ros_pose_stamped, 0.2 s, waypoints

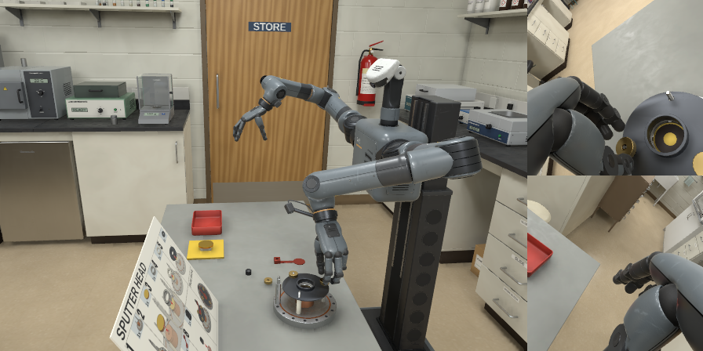R 521 -272 290, 0 -1 -100, 100 0 0, 96, tips 17 -13 122, 29 106 123, 6 107 125, -18 107 121. L 378 468 103, 1 -1 -100, 20 -98 2, 28, tips 17 -25 124, 25 -69 125, 6 -69 125, -13 -40 67. Base. Camera 636 1342 681, -10 -94 -33, -99 10 2
right_pose: {position: {x: 0.5212, y: -0.2724, z: 0.2901}, orientation: {x: 0.707, y: 0.708, z: -0.002, w: 0.004}}
right_gripper: {position: 0.0960}
right_thumb: {thumb_x: 0.0168, thumb_y: -0.0127, thumb_z: 0.1219}
right_index: {index_x: 0.0291, index_y: 0.1060, index_z: 0.1235}
right_middle: {middle_x: 0.0056, middle_y: 0.1070, middle_z: 0.1246}
right_ring: {ring_x: -0.0180, ring_y: 0.1068, ring_z: 0.1211}
left_pose: {position: {x: 0.3776, y: 0.4680, z: 0.1031}, orientation: {x: 0.995, y: 0.100, z: 0.006, w: 0.007}}
left_gripper: {position: 0.0278}
left_thumb: {thumb_x: 0.0169, thumb_y: -0.0248, thumb_z: 0.1236}
left_index: {index_x: 0.0255, index_y: -0.0687, index_z: 0.1251}
left_middle: {middle_x: 0.0056, middle_y: -0.0695, middle_z: 0.1249}
left_ring: {ring_x: -0.0131, ring_y: -0.0401, ring_z: 0.0666}
base: {forward: 0.0000, left: 0.0000, turn_left: 0.000}

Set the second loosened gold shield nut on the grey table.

right_pose: {position: {x: 0.5209, y: -0.2723, z: 0.2902}, orientation: {x: 0.707, y: 0.708, z: -0.001, w: 0.004}}
left_pose: {position: {x: 0.3767, y: 0.4679, z: 0.1040}, orientation: {x: 0.990, y: -0.144, z: 0.008, w: 0.004}}
left_gripper: {position: 0.0277}
left_thumb: {thumb_x: 0.0169, thumb_y: -0.0249, thumb_z: 0.1236}
left_index: {index_x: 0.0255, index_y: -0.0687, index_z: 0.1250}
left_middle: {middle_x: 0.0056, middle_y: -0.0695, middle_z: 0.1248}
left_ring: {ring_x: -0.0133, ring_y: -0.0401, ring_z: 0.0666}
